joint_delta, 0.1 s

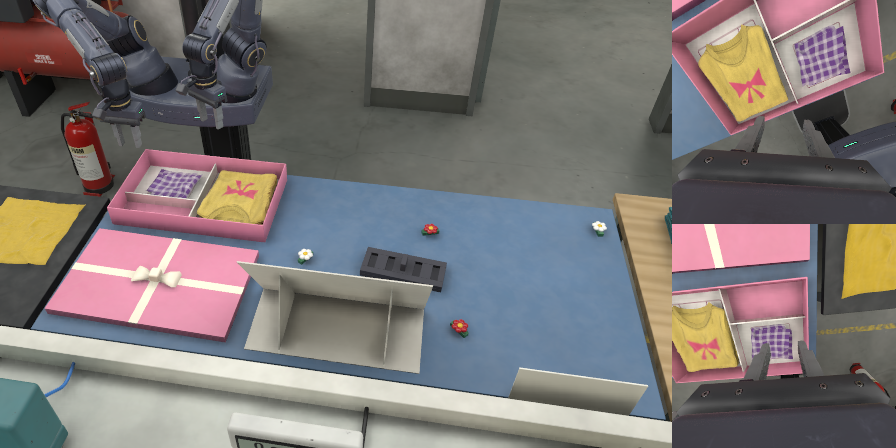R joints -11 49 28 76 -39 75 -132, 512 -9 231, 0 0 -100, 0 -100 0, 39. L joints -34 14 -25 116 -17 55 -9, 373 182 232, 0 0 -100, -48 -88 0, 55. Torso joints 557. Base. Camera 1767 781 1213, -72 -12 -69, -17 99 0

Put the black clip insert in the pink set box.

R499501500499500501500500 L501500500500500500499500 B503517500
